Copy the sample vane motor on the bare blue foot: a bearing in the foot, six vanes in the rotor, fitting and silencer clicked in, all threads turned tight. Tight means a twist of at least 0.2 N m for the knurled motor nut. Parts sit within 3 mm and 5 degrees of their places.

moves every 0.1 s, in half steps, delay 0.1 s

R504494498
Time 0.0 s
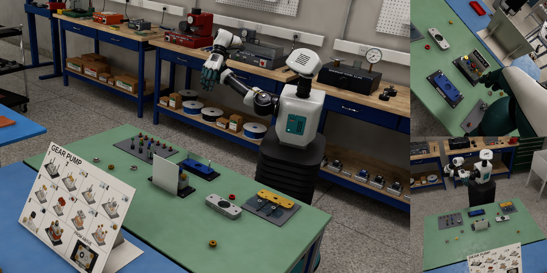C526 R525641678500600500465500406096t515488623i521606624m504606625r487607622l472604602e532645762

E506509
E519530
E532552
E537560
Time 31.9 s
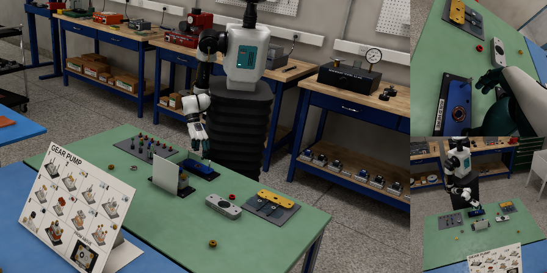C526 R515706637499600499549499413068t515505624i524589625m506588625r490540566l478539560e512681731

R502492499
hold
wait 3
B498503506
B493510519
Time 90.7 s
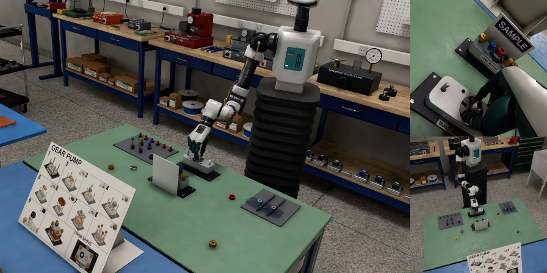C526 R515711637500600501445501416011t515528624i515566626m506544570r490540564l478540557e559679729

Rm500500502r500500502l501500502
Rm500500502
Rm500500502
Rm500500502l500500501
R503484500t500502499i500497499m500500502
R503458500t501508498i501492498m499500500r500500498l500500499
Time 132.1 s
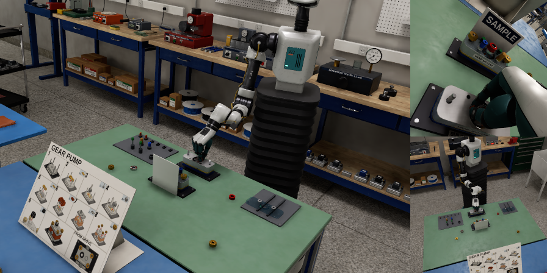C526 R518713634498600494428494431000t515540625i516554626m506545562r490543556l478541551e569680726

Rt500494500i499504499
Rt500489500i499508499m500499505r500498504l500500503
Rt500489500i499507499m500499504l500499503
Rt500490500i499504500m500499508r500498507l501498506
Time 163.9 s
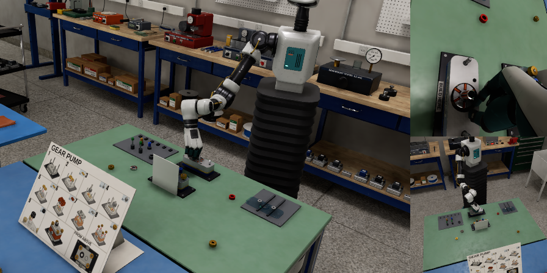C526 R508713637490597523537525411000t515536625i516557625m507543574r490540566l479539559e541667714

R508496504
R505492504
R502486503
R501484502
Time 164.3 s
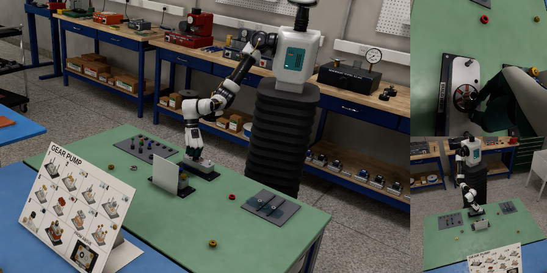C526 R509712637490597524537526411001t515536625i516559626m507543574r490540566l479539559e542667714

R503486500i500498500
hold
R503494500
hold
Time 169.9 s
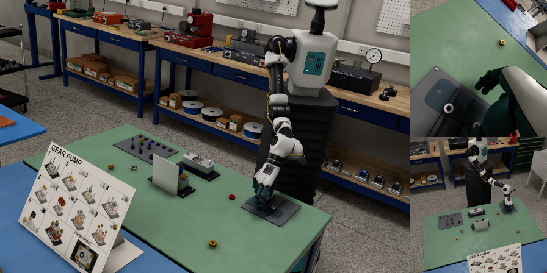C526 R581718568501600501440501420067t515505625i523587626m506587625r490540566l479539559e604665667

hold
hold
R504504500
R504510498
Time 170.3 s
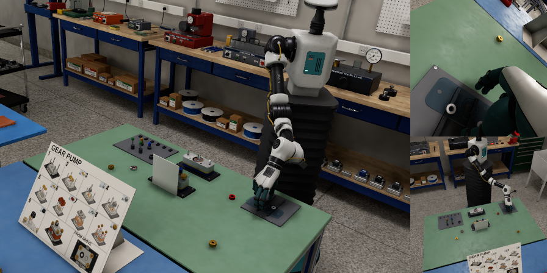C526 R581719568500600500437500422068t515505625i523588626m506588625r490540566l479539559e604665667

R504520498
R501524502
R501520502
R501510502
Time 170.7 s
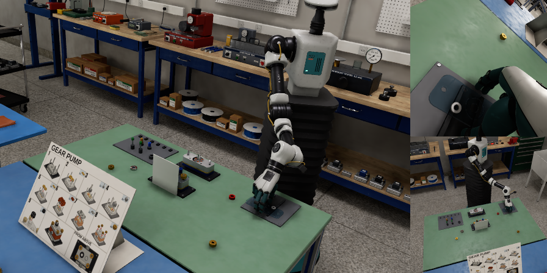C526 R581724568500600500437500422068t515505625i523588626m506588625r490540566l479539559e604664666

hold
hold
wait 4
R502494504
hold
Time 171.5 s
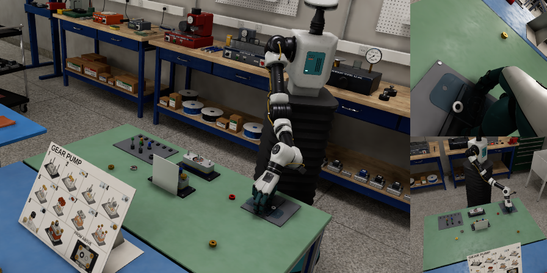C526 R581725568500600500437500422068t515505625i523588626m506588625r490540566l479539559e604664666

hold
hold
Rt500503500i500496500m500495500
hold
Ri500496500m500495500
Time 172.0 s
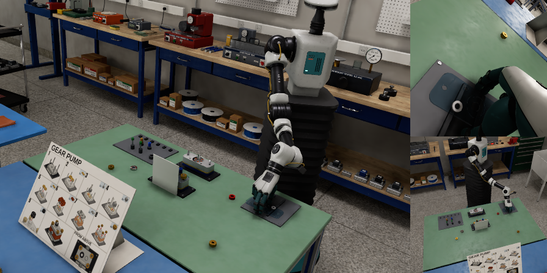C526 R581725568500600500437500422067t515505625i523588626m506587625r490540566l479539559e604665666

Rt500502500i500496500m500500499
Rt500502500i500496500m500501500
Rt500503500i500495500
Ri500495500
Rt500503500i500495500
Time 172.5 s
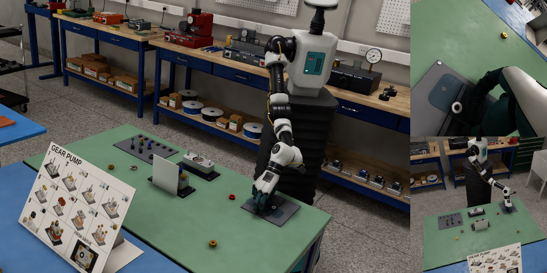C526 R581725568500600500437500422060t515509625i523581626m506586625r490540566l479539559e604665666

Rt500502500i500499500m500498500
Rt501509499i500496499m500495499r500500498l500501498
Rt501516498i499493499m500492499r500500497l501500497
Rt501516498i499492499m500492499l501501497
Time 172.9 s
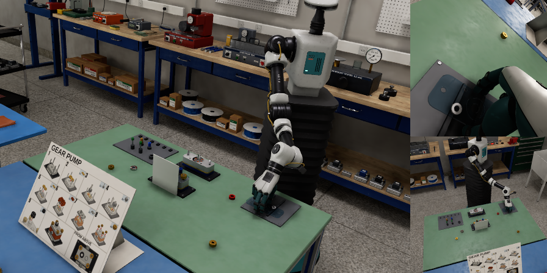C526 R581725568500600500437500422058t515510625i524580626m506586625r490540565l479539559e604665666

R503494501t501516498i499487499m500490499r500500497l501501498
R503478503i499485498r500500497l500500498
R503458503t502515498l500500498
R503436503r500500497l500500498
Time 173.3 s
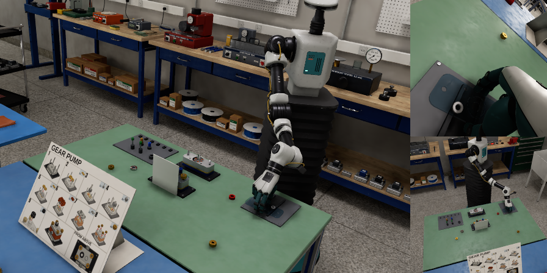C526 R581724568500600500437500422053t514513624i524581626m507582625r490540562l479540556e604665666

R501420502t503517498i499487498m500495499l500501498
R503406501r500501497l500501498
R503404501
R503432501
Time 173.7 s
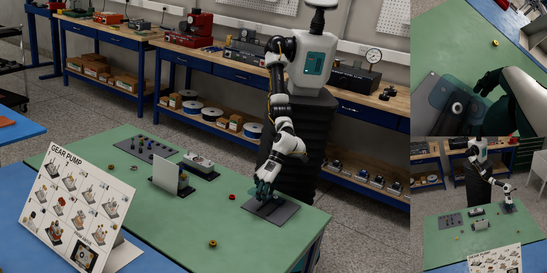C526 R581710568500600500437500422053t515512624i524579625m507581625r491540559l479541553e605665667

R501468502r499501499l500501498
hold
hold
Rr500501499
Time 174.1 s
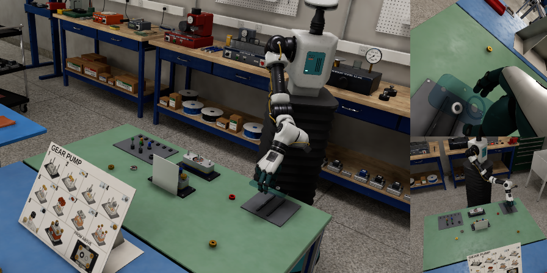C526 R581702568500600500437500422053t515512624i524579625m507581625r490541557l478542551e605664666

B501498495
B505490482
B510479464
B514470448
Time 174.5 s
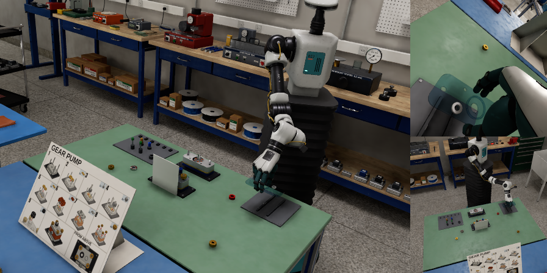C526 R575702569499600500435499424053t515512624i524579625m507581625r490542556l478542551e603664666

B516465439
B516464438
B514469446
B510477459
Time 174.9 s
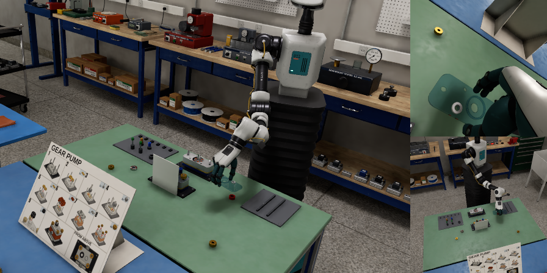C526 R534703576500600500423500436053t515512624i524579625m507581625r490542556l478542551e581664668

B506488477
hold
hold
hold
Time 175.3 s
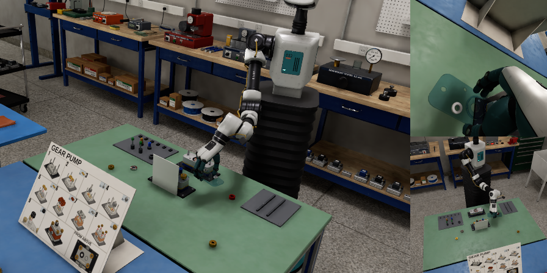C526 R523702581500600500420500441053t515512624i524579625m507581625r490542556l478542551e572664670

hold
hold
hold
hold
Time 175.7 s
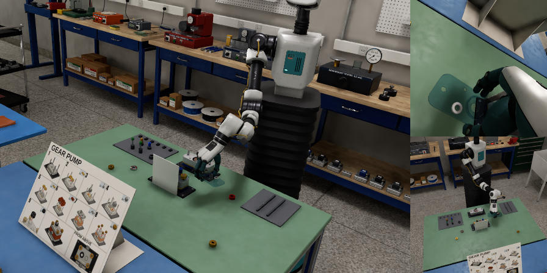C526 R523703581500600500420500440053t515512624i524579625m507581625r490542556l478542551e571664670

hold
hold
hold
R498486527500496500500
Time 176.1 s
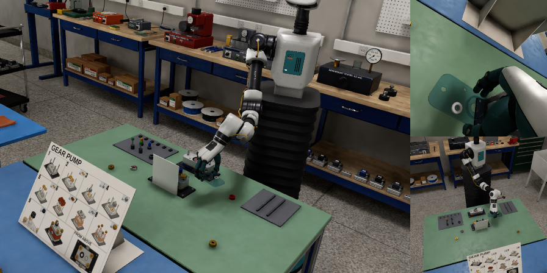C526 R523702580500600500420500440053t515512624i524579625m507581625r490542556l478542551e571664670

R492476556500494500500
R487472592500490500500
R487476615501486502500
R482484636501484502500
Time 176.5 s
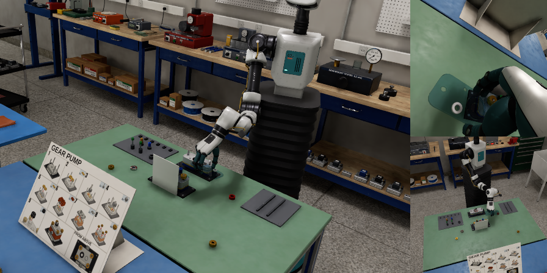C526 R521699592500600500423500437053t515512624i524579625m507581625r490542556l478542551e571669677

R481492644501484502500
R480502646501484502500
R482510639501484502500
R485516619503486500500
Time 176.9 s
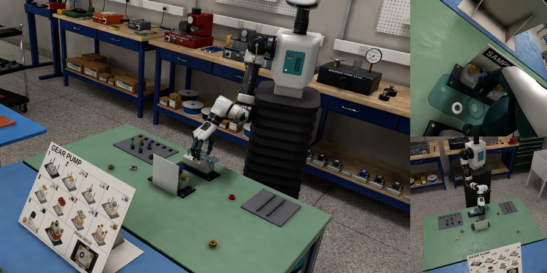C526 R517698619498600500430498429053t515512624i524579625m507581625r490542556l478542551e566679701

R488522597502488499500
R493528563502490499500
R496534538
R500524517
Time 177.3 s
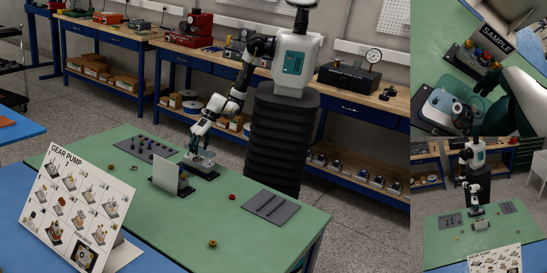C526 R514703636498600500436499423053t515512624i524579625m507581625r490542556l478542551e557680725

hold
hold
hold
hold
hold
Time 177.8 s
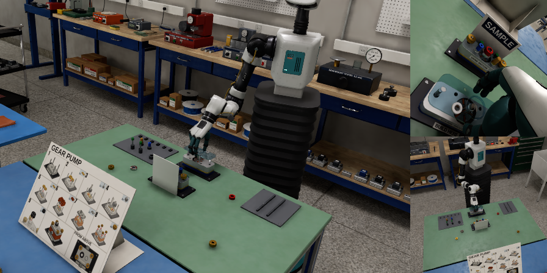C526 R514706638498600500436499423053t515512624i524579625m507581625r490542556l478542551e556680729

R500498497
hold
R500498497
R502498499
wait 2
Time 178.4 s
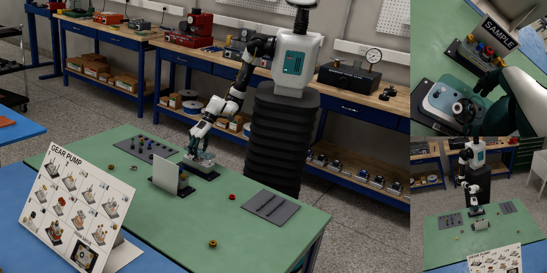C526 R514706637498600500436499423053t515512624i524579625m507581625r490542556l478542551e556680729

R502498499t503518498i498488498r500501500
R502500496501498502500
R502504496
R502506496
R502508499
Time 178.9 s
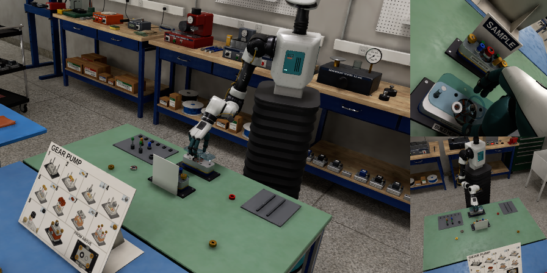C526 R514707637498600501436499423053t516512624i523580625m507581625r490543556l478542551e556680728

R502510499
R502510499
R502510499
R503510500
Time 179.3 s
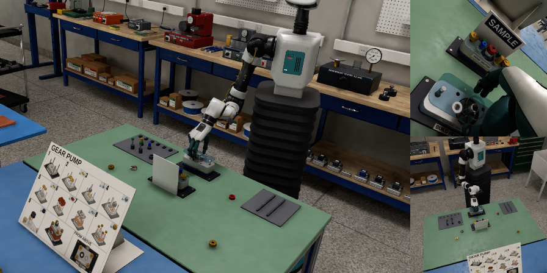C526 R514709637498600501436499423053t516512624i523579625m507581625r490543556l478542551e557680728

R503510500
R502510499t501518498
R502510499
R502512499
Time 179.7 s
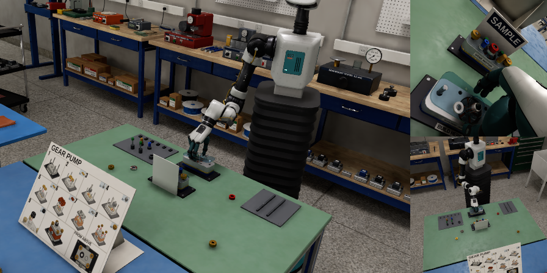C526 R514711637498600501437499423053t516512624i523579625m507581625r490543556l478542551e557680729

R502510499
R500514500
R502510499
R502508499
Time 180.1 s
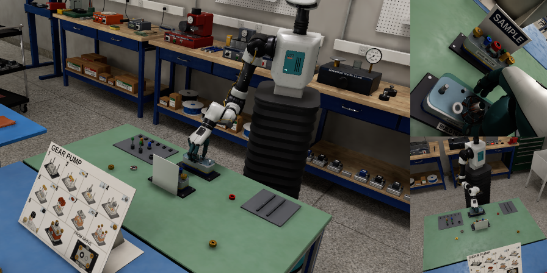C526 R514714637498600501437499423053t516512624i524579625m507580625r490543556l478542551e558680729

hold
hold
Rt501513499i499491500m500497500
R500498500t500504500i500497500m500499500
Rt500499500i500501500m500501500
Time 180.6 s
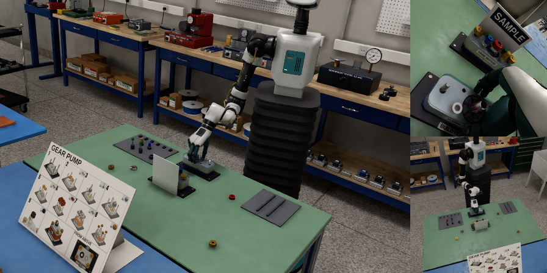C526 R514715637498600501436499423053t516512624i523579625m507580625r490543556l478542551e559681729

Rt500497500i500503500m500503500
R502498499t500495500i500505500m500505500
Rt500495500i500507500m500506500r500499502l500498504
Rt500497500i500505500m500504500r500498506l500499503
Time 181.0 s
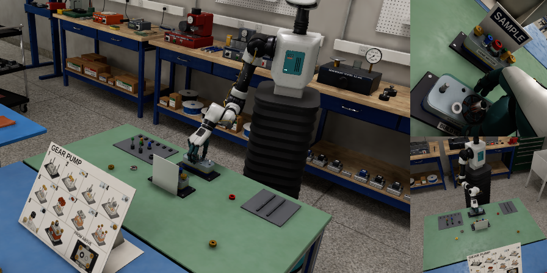C526 R514715637498600501436499423059t516508624i524582625m507583625r490543556l478542551e558680729

Rt499500500r500499504l501498506
Rl501499503
R503496498r500498504l500500502
Rl500500502
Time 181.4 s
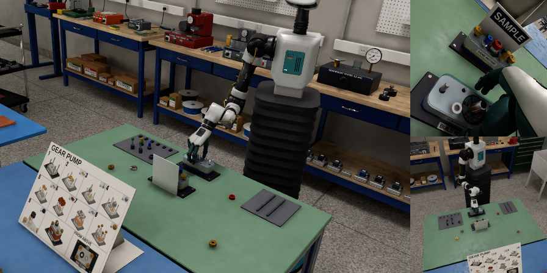C526 R514715637498600501436499423066t515506624i524587625m507587625r490541561l479540555e559681729

hold
Rr500500502
Rl500500502
Rr500501501
R503482500t500511500i500488500m500488500
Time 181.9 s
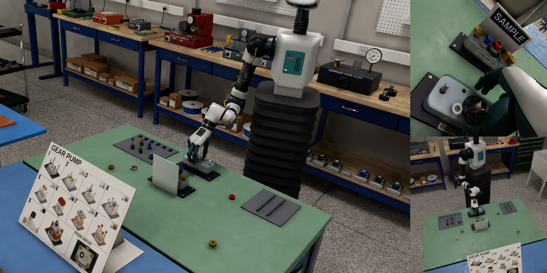C526 R514714637498600501436499423066t515506625i524587625m507587625r490539565l478539558e559681729

R503456500
R494424499t500505500i500494500m500494500
R479404496500502500500t501505500i500498500m499498500
R446408491t501509499i500497499m499497499r500500498l501500498
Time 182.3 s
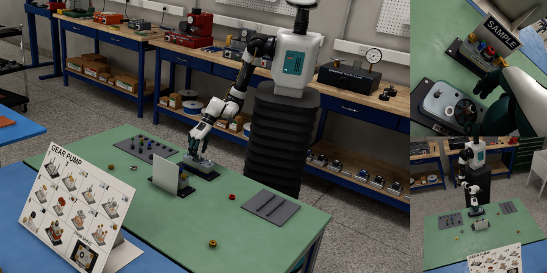C526 R513705637498600501436499423047t515515625i524577625m507577625r490540566l478539559e556680728

R405432487500504500500t500503500i500498500m500498500r500500501l501500500
R371460485500504500500t500504500i500496500m500496500r499500500
R357482483499506498500t499498500i500500501m500500501r500500501
R356498481
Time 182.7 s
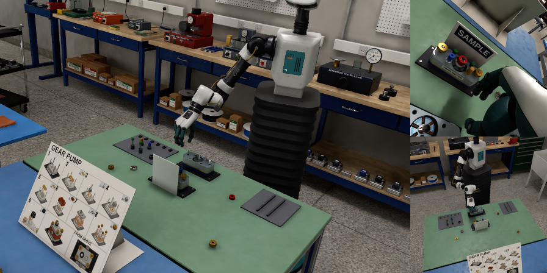C526 R494694634498600501435499424039t515520624i524574625m506574625r490540566l479539559e534671727

R357510480499506498500t500498500i500501500
R358524482
R362540484498506501500
R376554486498504501500
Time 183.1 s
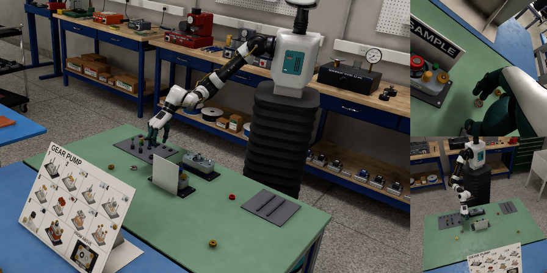C526 R466697631500600501432500426041t515519624i524575626m506575626r490540566l479539559e520660721

R398566487498504501500
R417574490498504501500
R442578493
R464578495
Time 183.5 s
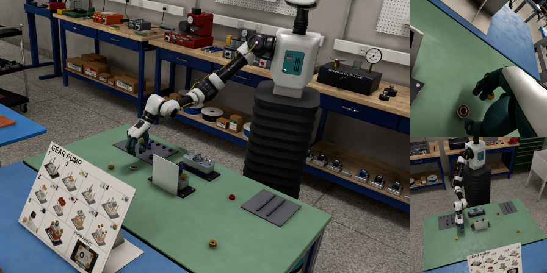C526 R448708629501600500430500428041t515519624i524575625m506575626r490540566l479539559e519657706

R485570496500502503500
R499556498
R506534498
hold
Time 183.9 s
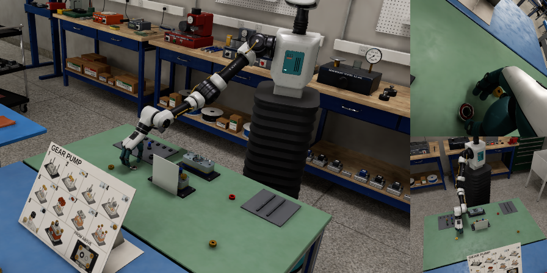C526 R442722628500600500429500430041t515519624i524575625m506575626r490540566l479539559e520655694

hold
hold
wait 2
R505494504
R506494505
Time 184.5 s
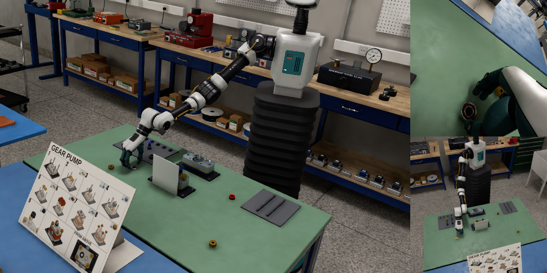C526 R442723628500600500429500429041t515519624i524575625m506575626r490540566l479539559e521654693

hold
hold
hold
R504496502
R505502504
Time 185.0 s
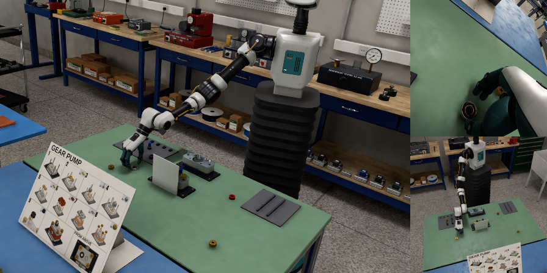C526 R443723628500600500429500429041t515519624i524575625m506575626r490540566l479539559e521655694

R507508502
R507514502
R506512501500500500500
R504510502
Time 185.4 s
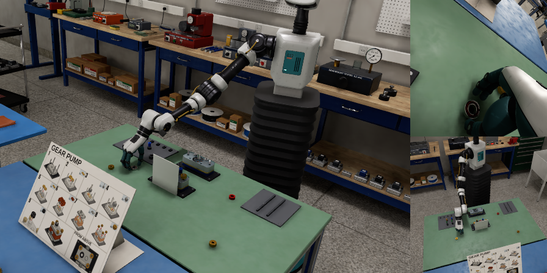C526 R443726628500600500429500429041t515519624i524575625m506575626r490540566l479539559e522655693

R504504502
hold
hold
R504500505
hold
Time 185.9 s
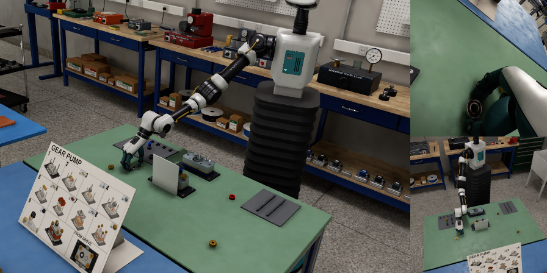C526 R443727628500600500429500429041t515519624i524575625m506575626r490540566l479539559e522654691

hold
R504502502t500505500i500495500m500495500
hold
Ri500495500m500495500
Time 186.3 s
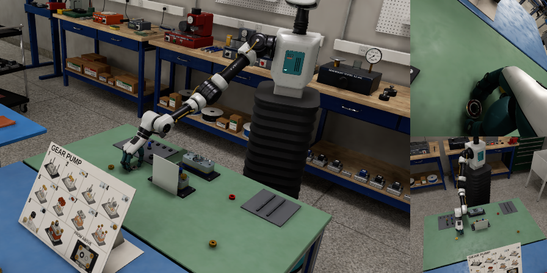C526 R443727628500600500429500429041t515519624i524575625m506575625r490540566l479539559e522654690

Rt499506500i500494500m500495500
Ri500495500m500495500
Rt499506500i500494500m500495500
Rt500507500i500494500m500495500
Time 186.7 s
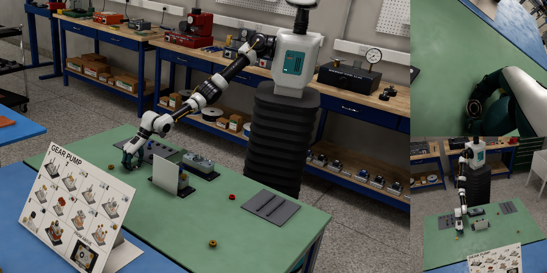C526 R443727628500600500429500429031t515520625i524567626m506567626r490540566l479539559e522653690

Rt500508500i500494500m500495500
Rt500503499i500499499m500494499
Rt500508498i499497499m500498499
Rt501512497i499496498m500497498r500500498l500500498
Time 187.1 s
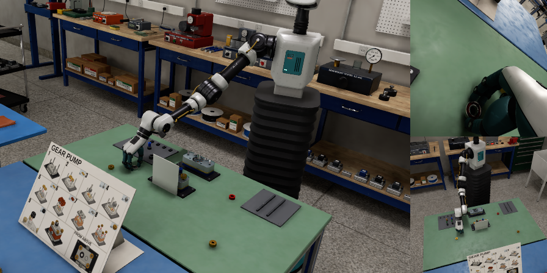C526 R443727628500600500429500429027t515521626i524563626m506563626r490540566l479539559e522653690

Rt501516497i499494499m500497498r500500497
R504500502l500500497
R504492502r500500497
R504484502m500496498r500500497l501501498
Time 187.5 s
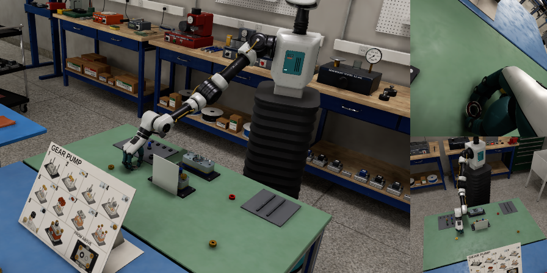C526 R443727628500600500429500429025t515522625i524562626m506563625r490540563l479540557e522653690

R504476502t501513497i499494498m500495498l501501498
R504472502r500500497l501501498
R504478502
Ri499493498r500500497l500500498
